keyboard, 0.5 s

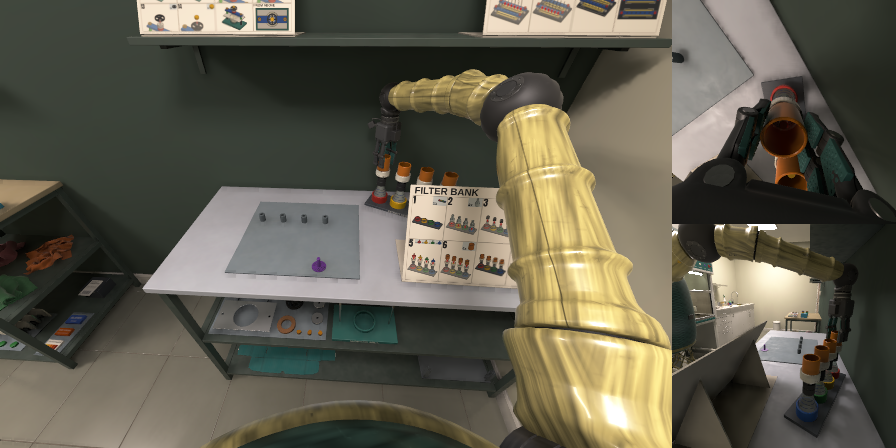R 192 441 916, 0 100 0, 81 0 59, 45. Base. Head -13 40. Camera 643, 0 64 76, 100 0 0

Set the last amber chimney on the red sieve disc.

> f13 x7
